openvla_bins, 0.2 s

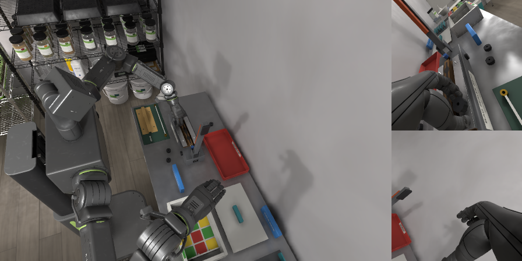R 22 183 658, 27 23 94, 60 -80 2, 81, tips 13 -10 103, 18 89 104, 3 90 105, -11 90 102, -24 88 86. L -108 -48 1328, -8 58 81, -59 -68 43, 31, tips 13 -17 104, 20 -61 105, 6 -61 105, -8 -34 55, -18 -32 50. Base. Camera 1978, 7 -59 -80

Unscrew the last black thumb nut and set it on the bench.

128 128 128 128 128 128 255 128 128 128 128 128 128 128 128 128 128 128 128 128 128 128 129 128 128 123 181 198 98 128 128 128 128 128 128 128 128 128 128 128 128 128 128 128 128 128 128
